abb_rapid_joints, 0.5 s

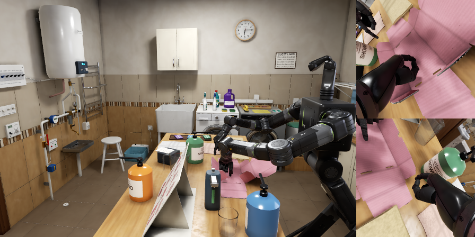R joints 43 37 -37 88 54 -77 -5, 528 -231 928, -11 -9 -99, 83 54 -14, 0, tips 33 78 94, 29 110 121, 5 40 64, -10 38 59, -22 37 55. L joints 69 25 -83 72 90 -67 -51, 496 87 887, 1 25 -97, 6 97 25, 0, tips 33 -78 95, 28 -111 121, 5 -40 64, -10 -38 58, -22 -38 54. Torso joints 373. Base. Camera 589 1382 1537, 15 -96 -23, -99 -15 -1
T_ROB_R: MoveAbsJ [43.0,36.9,-36.8,88.3,53.6,-76.6,-5.1], vmax, fine, tool0;
T_ROB_R: g_MoveTo 0.0;
T_ROB_R: Set_thumb [33.1,77.9,94.2];
T_ROB_R: Set_index [29.0,110.3,121.3];
T_ROB_R: Set_middle [5.3,40.4,64.0];
T_ROB_R: Set_ring [-9.6,37.5,59.1];
T_ROB_R: Set_little [-21.7,37.1,54.8];
T_ROB_L: MoveAbsJ [69.3,25.1,-83.0,71.9,90.4,-67.4,-51.2], vmax, fine, tool0;
T_ROB_L: g_MoveTo 0.0;
T_ROB_L: Set_thumb [33.0,-78.1,94.7];
T_ROB_L: Set_index [27.9,-111.1,121.4];
T_ROB_L: Set_middle [5.4,-40.0,64.2];
T_ROB_L: Set_ring [-10.0,-37.5,58.3];
T_ROB_L: Set_little [-22.0,-37.9,54.4];
Set_torso [373.5];
Set_base [0.0,0.0,0.0];

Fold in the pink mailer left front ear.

T_ROB_R: MoveAbsJ [46.7,29.3,-40.3,79.2,51.6,-81.8,-1.2], vmax, fine, tool0;
T_ROB_R: Set_thumb [33.0,78.1,94.2];
T_ROB_R: Set_index [29.0,110.1,121.3];
T_ROB_R: Set_middle [5.3,40.2,64.3];
T_ROB_R: Set_ring [-9.6,37.6,58.9];
T_ROB_R: Set_little [-21.5,37.2,54.8];
T_ROB_L: MoveAbsJ [69.4,24.5,-84.1,71.8,88.9,-67.4,-49.7], vmax, fine, tool0;
T_ROB_L: Set_thumb [33.0,-77.9,94.8];
T_ROB_L: Set_index [26.9,-111.9,120.9];
T_ROB_L: Set_middle [5.4,-39.7,64.2];
T_ROB_L: Set_ring [-10.1,-37.6,58.2];
T_ROB_L: Set_little [-21.7,-38.0,54.3];
Set_base [0.0,-0.1,0.0];
